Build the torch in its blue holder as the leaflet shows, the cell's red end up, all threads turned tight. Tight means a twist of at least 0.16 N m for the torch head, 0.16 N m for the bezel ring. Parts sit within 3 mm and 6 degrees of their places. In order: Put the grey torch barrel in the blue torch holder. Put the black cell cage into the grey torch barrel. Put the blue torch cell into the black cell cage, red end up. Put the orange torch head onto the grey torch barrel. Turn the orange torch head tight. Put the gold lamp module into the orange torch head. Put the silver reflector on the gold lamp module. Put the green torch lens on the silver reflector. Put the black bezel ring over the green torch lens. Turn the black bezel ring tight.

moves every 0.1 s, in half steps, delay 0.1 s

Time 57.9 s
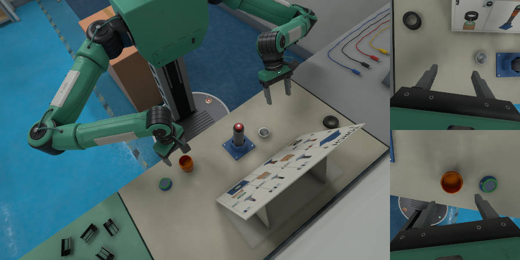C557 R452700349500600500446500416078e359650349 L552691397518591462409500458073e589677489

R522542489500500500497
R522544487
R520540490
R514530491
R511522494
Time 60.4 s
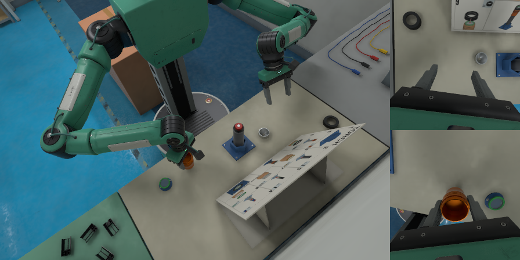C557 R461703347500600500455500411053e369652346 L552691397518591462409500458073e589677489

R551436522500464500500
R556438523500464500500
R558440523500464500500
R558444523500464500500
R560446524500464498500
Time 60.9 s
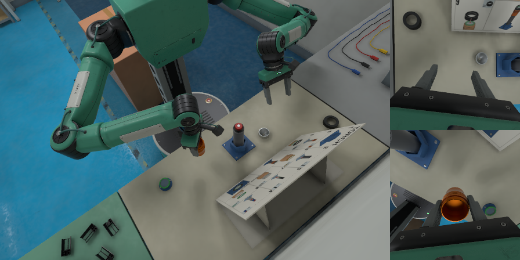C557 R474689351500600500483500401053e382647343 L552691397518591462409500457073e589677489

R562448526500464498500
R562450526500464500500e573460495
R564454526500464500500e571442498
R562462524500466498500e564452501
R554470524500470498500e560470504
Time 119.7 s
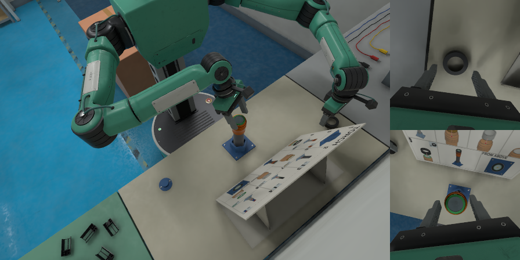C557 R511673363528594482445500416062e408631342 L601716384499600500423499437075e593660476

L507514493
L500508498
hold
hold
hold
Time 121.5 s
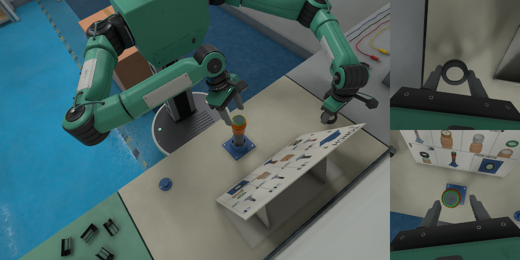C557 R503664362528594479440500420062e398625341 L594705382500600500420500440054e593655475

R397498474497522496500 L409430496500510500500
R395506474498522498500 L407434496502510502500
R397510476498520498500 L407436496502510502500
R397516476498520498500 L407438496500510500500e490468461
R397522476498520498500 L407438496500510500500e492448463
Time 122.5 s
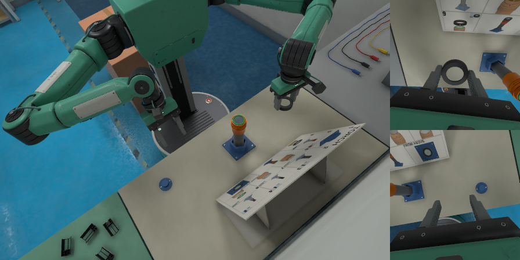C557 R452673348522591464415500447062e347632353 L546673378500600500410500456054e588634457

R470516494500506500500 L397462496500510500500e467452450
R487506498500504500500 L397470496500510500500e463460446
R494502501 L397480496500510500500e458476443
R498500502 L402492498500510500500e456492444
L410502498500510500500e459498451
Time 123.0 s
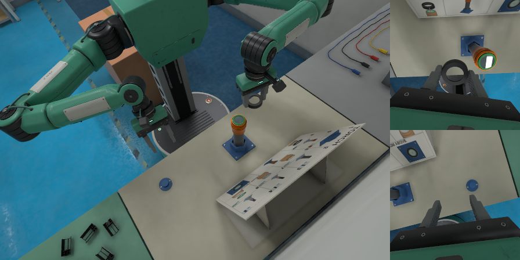C557 R446676346521591463413500451062e343633355 L519666376500600500407500464054e578626443

L436504499
L465502501498502502500
L484500501498502502500
L493500504
L496500503
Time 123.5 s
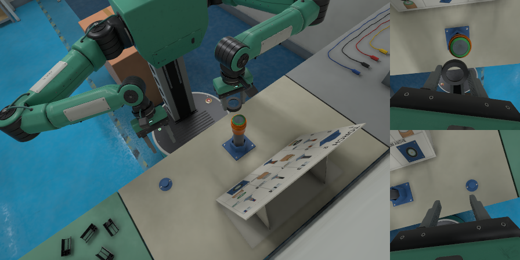C557 R446676346521591463413500451062e343633355 L506667375500600500405500468054e574626438

hold
hold
hold
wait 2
L503498504
R503498504 L503498505
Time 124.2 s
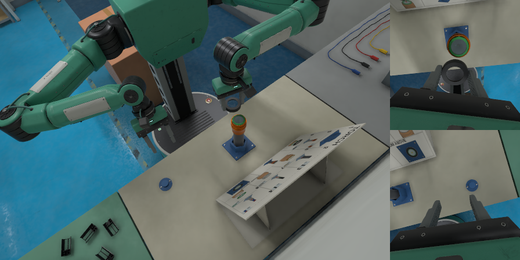C557 R446677346521591463413500451062e343633355 L506667375500600500405500468054e574626438

hold
L503500504
R501498504
hold
L502498498
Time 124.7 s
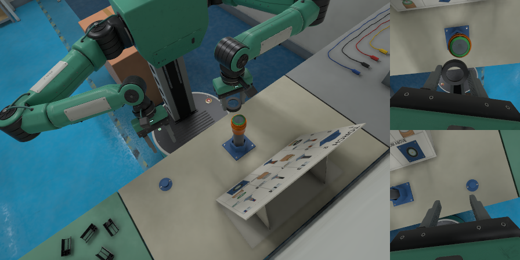C557 R447677346521591463413500451062e343633355 L507667376500600500405500468054e574626438

L504500489
L509504474
L512508459
L513510454
L511508463
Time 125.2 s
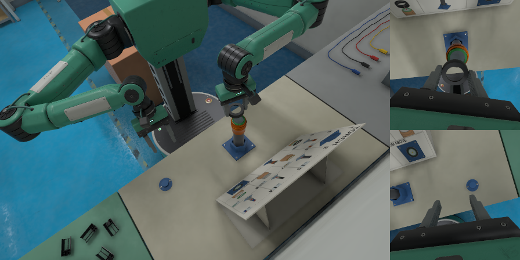C557 R447677346521591463413500451062e343633355 L509669367500600500405500468054e571627435

L508506478
R501496504 L504504491
L502506500
L500508502
L500512502
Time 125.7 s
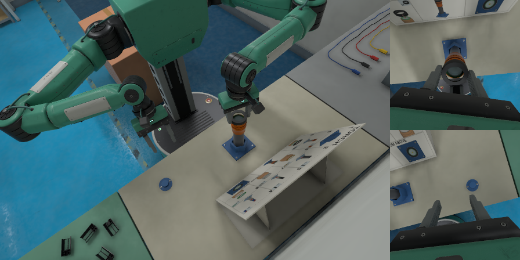C557 R447676347521591463413500451062e343633355 L510671364500600500405500468054e570628434

L500512502
L501510504
hold
hold
hold
L501502504500544500500
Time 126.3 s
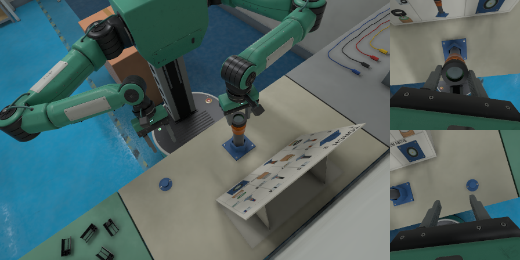C557 R447676347521591463413500451062e343633355 L510673364500600499405499468054e570629434

L501502504500588500500
L501502504500610500500
L501502504500612500500
L501502504500612500500
L501502504500612500500
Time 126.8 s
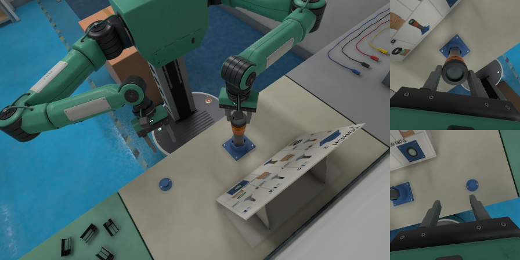C557 R447676347521591463413500451062e343633355 L510673364500600499411500545054e570630434

L500502502500610500500
L500502502500612500500
L501502504500612500500
L501502504500612500500
L501502504500612500500
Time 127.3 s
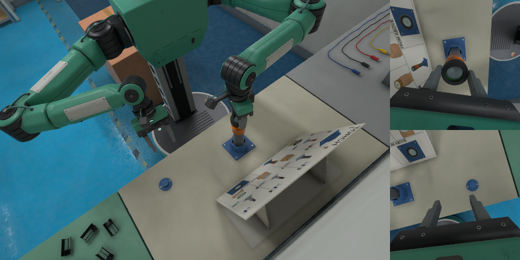C557 R447676347521591463413500451062e343633355 L510673364500600500489500599054e570630434

L500502502500612500500
L500502502500612500500
L500502502500612500500
L500502502500612500500
L500502502500612500500
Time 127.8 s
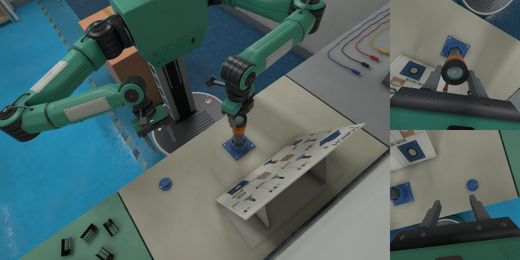C557 R447676347521591463413500451062e343633355 L510673364500600500578500563054e570631434

L500502502500612500500
L501502504500612502500
L501502504500612502500
L500502502500604500500
L500502502500568500500
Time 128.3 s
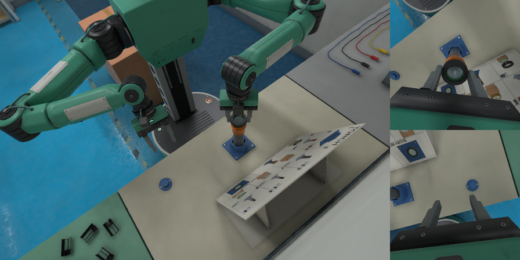C557 R447676347521591463413500451062e343633355 L510673364500600499595500470054e570631434

hold
L501502504500506500500
hold
hold
L500502502500500500512
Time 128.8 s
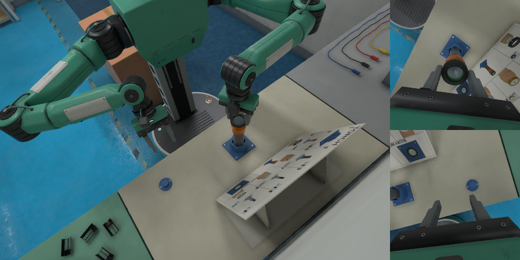C557 R447676347521591463413500451062e343633355 L510673364500600499587500451054e570631434

hold
hold
hold
L499498504500492500500
L501498504500456500500
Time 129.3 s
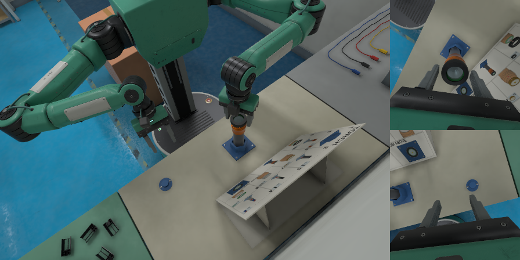C557 R447676347521591463413500451062e343633355 L510673364500600500587500451066e570631434

L501498504500416500500
L500498502500396500500
L500498502500390500500
L500498502498390500500
L501498504498390500500
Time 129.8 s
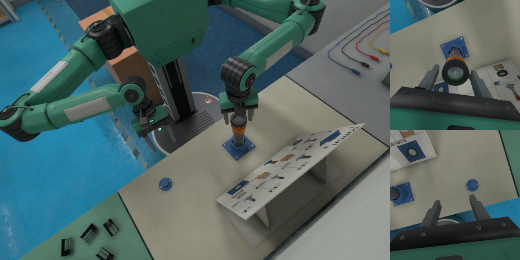C557 R447676346521591463413500451062e343633355 L510673364500600500596500528066e570631434

L501498504500390500500
L501498504500390500500
L500498502500390500500
L500498502498390500500
L500498502498390500500
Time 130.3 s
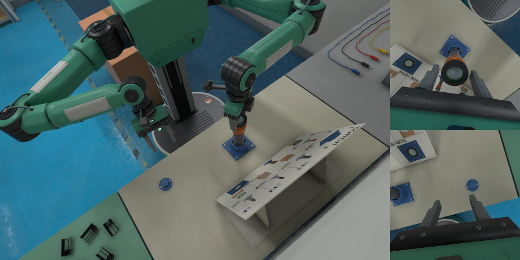C557 R447676346521591463413500451062e343633355 L510673364500600500529500596066e570631434

L501498504500390500500
L501498504500390500500
L500498502500390500500
L500498502500390500500
L500498502500390498500
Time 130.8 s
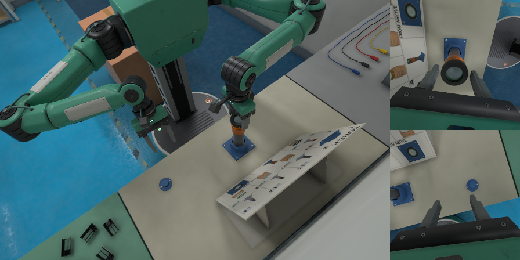C557 R447676347521591463413500451062e343633355 L510673364499600500436499577066e570631434

L501498504500390498500
L501498504498390500500e500494500
L503498504498390500500
L503498504500390500500
L500500502500390500500
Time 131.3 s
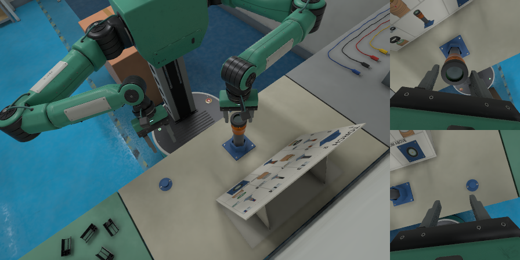C557 R447676347521591463413500451062e343633355 L510673364500600500401499488066e571629434

L498500502500390500500
L499498504500390500500
L501498504500390500500
L503498504500390498500
L500498502500398500500
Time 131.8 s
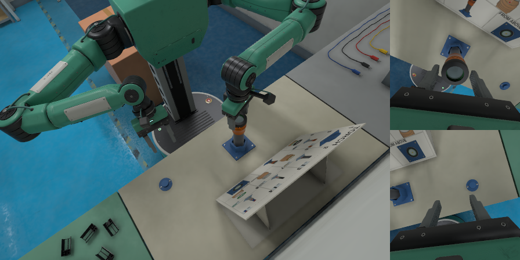C557 R447676347521591463413500451062e343633355 L510673364499600500456500410066e570629434

L498498502500434500500
hold
L501498504500496500500
hold
L502498502500500500480
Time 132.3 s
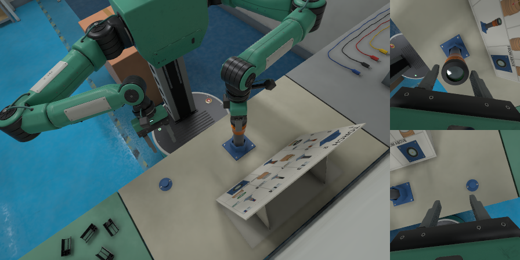C557 R447676346521591463413500451062e343633355 L510673364500600500494500400066e570629434

hold
hold
hold
L501498504500508500500
L501498504500544500500
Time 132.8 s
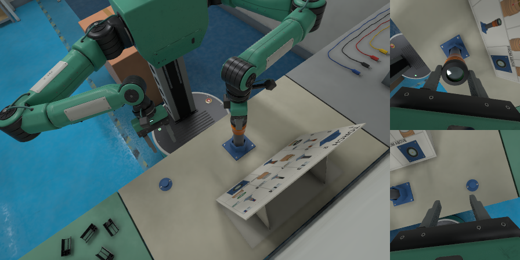C557 R447676347521591463413500451062e343633355 L510673364500600500493500400054e570629434

L501498504500584500490
L501498504500606500500
L501498504500610500500
L501498504500610500500
L500498502500610500500
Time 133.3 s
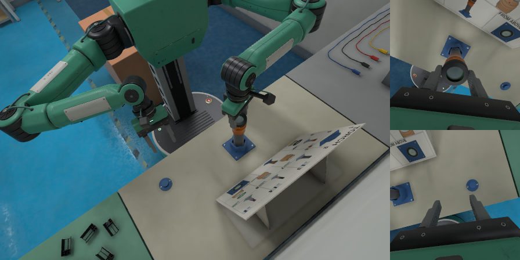C557 R447676346521591463413500451062e343633355 L510673364500600500424500435054e570629434

L500498502500610502500
L501498504500610502500
L501498504500610500500
L498498502500610500500
L498498502500610500500
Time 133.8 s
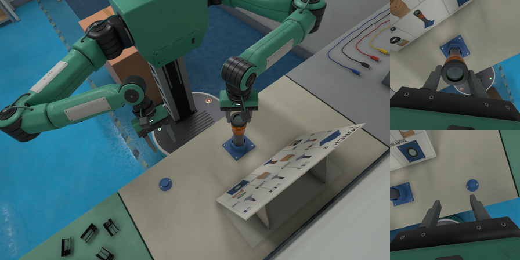C557 R447676346521591463413500451062e343633355 L510673364500600500404500528054e570630434

L501498504500610502500
L501498504500610502500
L501498504500610502500
L498498502502610500500
L498498502502610500500
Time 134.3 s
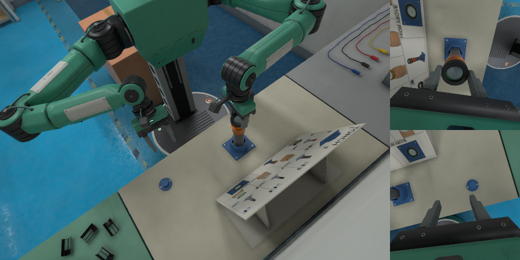C557 R447676346521591463413500451062e343633355 L510674364500600499471501596054e570631434

L501498504502610500500
L501498504500612502500
L501498504500610502500
L501498504502610500500
L501498504502610500500
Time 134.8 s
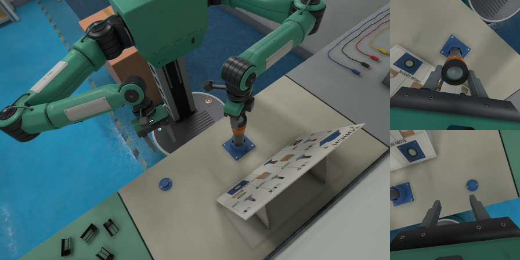C557 R447676347521591463413500451062e343633355 L510674364500600499564501577054e570631434

L501498504502610500500
L501498504500610500500
L501498504500610500500
L501498504500610500500
L500498502500604500500
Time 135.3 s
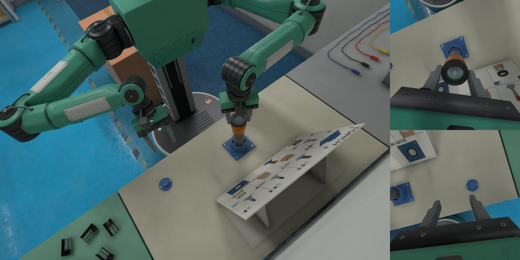C557 R447676347521591463413500451062e343633355 L510674364499600500599501488054e570632434

L500498502500566500500
L500498502500526500500
hold
hold
L501498504500500500512
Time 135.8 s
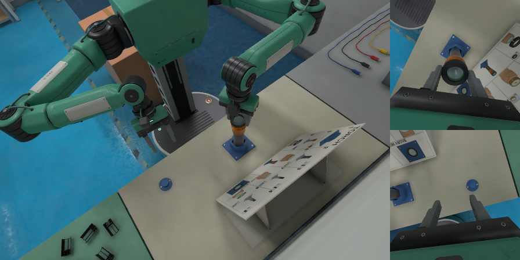C557 R447676347521591463413500451062e343633355 L510674364499600500587500451054e570632434

hold
hold
hold
L500498502500492500500
L500498502500456500500
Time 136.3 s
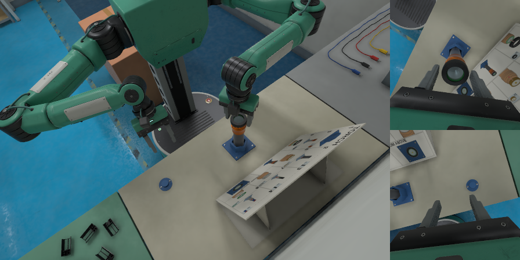C557 R447676347521591463413500451062e343633355 L510674364499600500587501451066e570632434

L501498504500416498500
L501498504500394498500
L500498502498390500500
L500498502498390500500
L501500504500390500500
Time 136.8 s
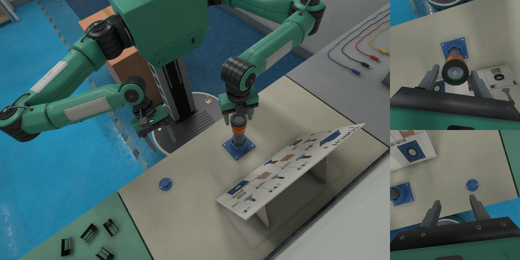C557 R447676347521591463413500451062e343633355 L510674364500600500593500537066e570631434

L501498504500390500500
L500498502500390500500
L500498502498390500500
L501498504498390500500
L501498504500390500500
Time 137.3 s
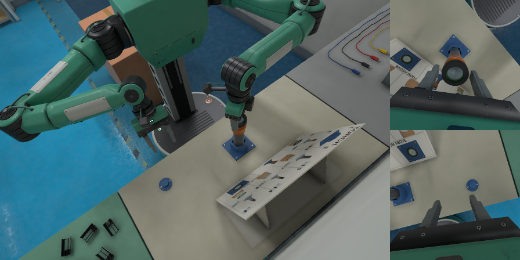C557 R447676346521591463413500451062e343633355 L510674364500600500529500596066e570631434

L500498502500390500500
L500498502500390500500e498490498
L500498502500390500500
L501498504500390500500
L501498504500390498500
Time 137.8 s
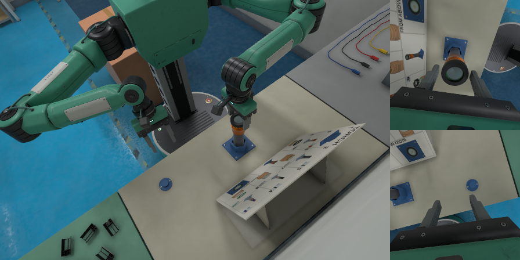C557 R447677347521591463413500451062e343634355 L510674364499600500436499577066e570630434

L501498504500390498500
L500498502498390500500
L500498502498390500500
L503498504500390500500
L501498504500390500500
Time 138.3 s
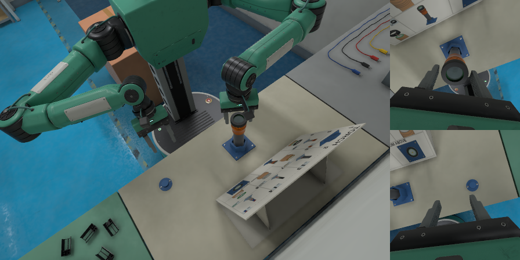C557 R447676347521591463413500451062e343634355 L510674364499600500401499488066e570629434

L500498502500390498500
L500498502500390498500
L500498502500390500500
L501498504500390500500
L501498504500398500500
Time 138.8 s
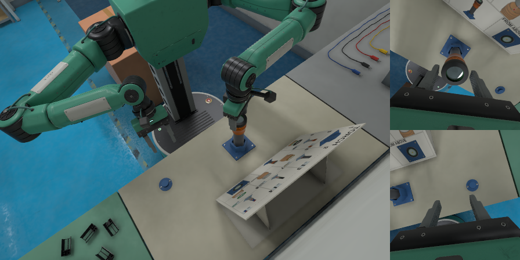C557 R447676346521591463413500451062e343634355 L510674364500600500456500410066e570628434

L500498502500434500500
L500500502500474500500
hold
hold
L501498504500502500480
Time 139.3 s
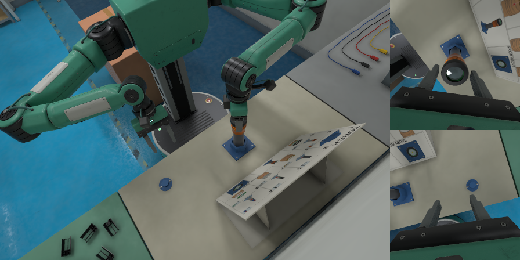C557 R447676346521591463413500451062e343634355 L510674364500600500494500400066e570628434

hold
hold
hold
L500498502500506500500
L500498502500544500500
L501498504498584500500
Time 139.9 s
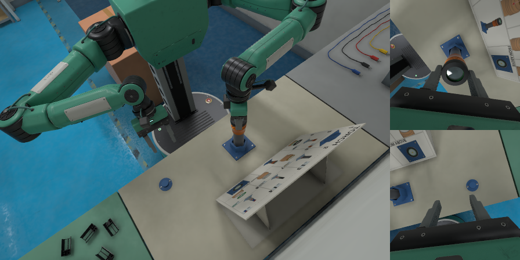C557 R447676347521591463413500451062e343634355 L510674364500600500489500401054e570628434

L501498504498606500500
L500498502500610500500
L500498502500610500500
L500498502500610500500
L501498504500610502500
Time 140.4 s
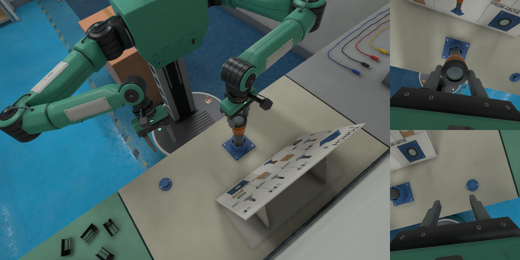C557 R447676346521591463413500451062e343634355 L510674364500600500413500451054e570629434

L501498504500610502500
L501498504500610502500
L498498502500610502500
L498498502500610502500
L499498504500610502500
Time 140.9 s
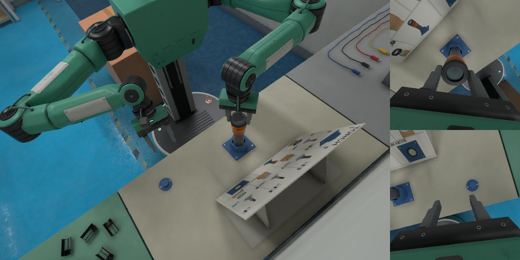C557 R447676346521591463413500451062e343634355 L510674364500600500407500538054e570630434

L501498504500610502500
L501498504500610502500
L499498504502610502500
L499498504502610500500
L499498504502610500500
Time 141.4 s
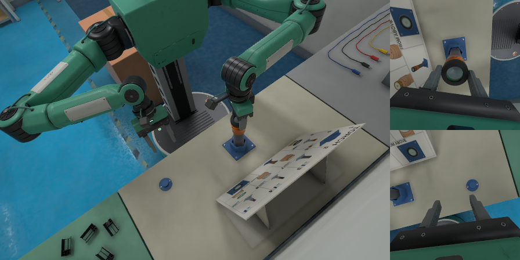C557 R447676346521591463413500451062e343634355 L510674364500600499481501598054e570631434

L501498504502610502500
L501498504502610502500
L501498504502610500500
L501498504502610500500
L501498504502610500500
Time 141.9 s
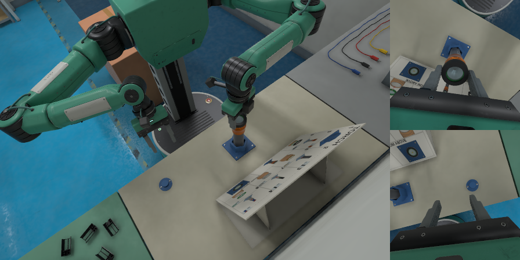C557 R447676346521591463413500451062e343634355 L510674364499600499572501570054e570632434

L501498504500610500500
L501498504500610500500
L500498502500610500500
L500498502500604500500
L500498502500566500500
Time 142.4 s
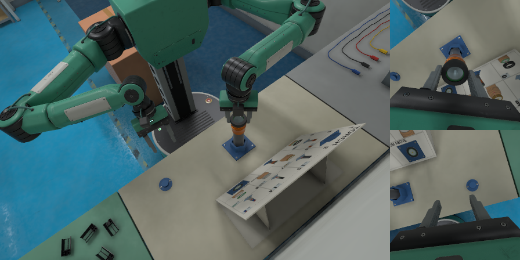C557 R447676347521591463413500451062e343634355 L510674364499600500595501469054e570632434

hold
hold
hold
L501498504500500500512
hold
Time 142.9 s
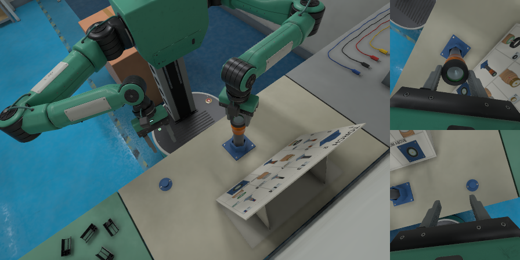C557 R447676347521591463413500451062e343634355 L510674364499600500587501451056e570632434

hold
hold
L500498502498476500500
L500498502498434500500
L501498504500404500500
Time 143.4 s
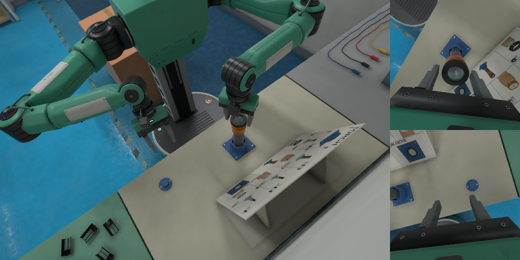C557 R447676346521591463413500451062e343634355 L510674364499600500595500470066e570632434

L501498504500392500500
L500498502500390500500
L500498502500390500500
L500498502500390500500
L501498504500390498500
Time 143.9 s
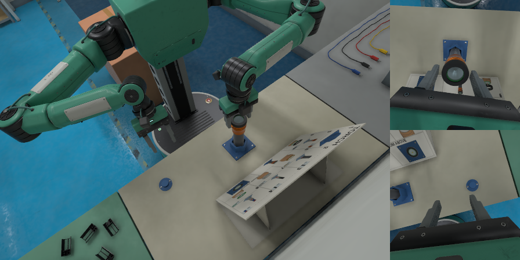C557 R447676346521591463413500451062e343634355 L510674364499600500578500563066e570632434

L501498504500390498500
L501498504500390500500
L500498502498390500500
L502498502498390500500e500490500
L500498502500390500500
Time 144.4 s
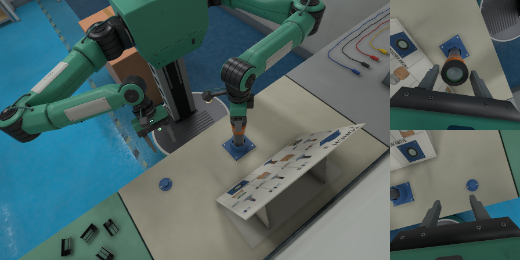C557 R447676346521591463413500451062e343634355 L510674364500600500490500600066e570631434

L501498504500390500500
L501500504500390500500
L501498504498390500500
L500498502498390498500
L500498502500390498500
